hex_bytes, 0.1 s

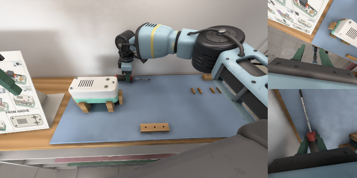R -32 396 440, 0 100 0, -2 0 -100, 29. L -334 199 168, 0 100 0, 97 0 26, 50. Base. Head -15 48. Camera 429, 0 74 67, 100 0 0

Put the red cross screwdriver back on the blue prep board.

802800820800800800D1A8008008008008008008AB800800800800800
